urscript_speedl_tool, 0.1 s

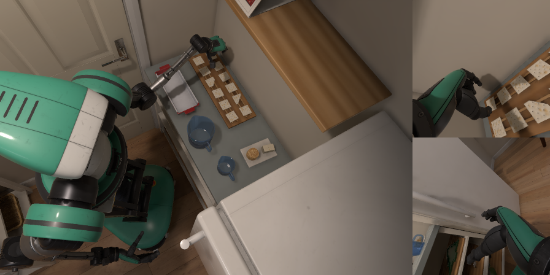R -163 1323 5, 74 11 66, 59 36 -72, 96, tips 15 -12 123, 21 106 124, 4 106 125, -13 107 122, -28 104 102. L 130 1101 885, -1 96 29, -88 13 -46, 38, tips 15 -10 124, 16 -83 125, 6 -44 74, -10 -40 67, -21 -39 59. Base. Camera 2089, 7 93 37, 100 -7 0

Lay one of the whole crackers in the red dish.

speedl(in_tool([0.000, 0.000, 0.000, 0.00, 0.00, 0.00]), a=5) # right
rq_move(0) # right
set_thumb([0.000, 0.000, 0.000]) # right
set_index([0.000, 0.000, 0.000]) # right
set_middle([0.000, 0.000, 0.000]) # right
set_ring([0.000, 0.000, 0.000]) # right
set_little([0.000, 0.000, 0.000]) # right
speedl(in_tool([-0.168, 0.039, 0.077, -0.24, -0.21, 0.26]), a=5) # left
rq_move(153) # left
set_thumb([0.000, 0.000, 0.000]) # left
set_index([0.000, 0.000, 0.000]) # left
set_middle([0.000, 0.000, 0.000]) # left
set_ring([0.000, 0.000, 0.000]) # left
set_little([0.000, 0.000, 0.000]) # left
set_base([0.000, 0.000, 0.00])
